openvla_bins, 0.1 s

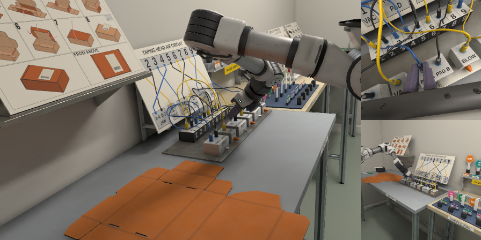R 189 -21 1235, -43 56 71, 71 -28 65, 10. Base. Camera 458, -9 -95 -30

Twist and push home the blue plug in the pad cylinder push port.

127 129 127 130 153 135 0 128 128 128
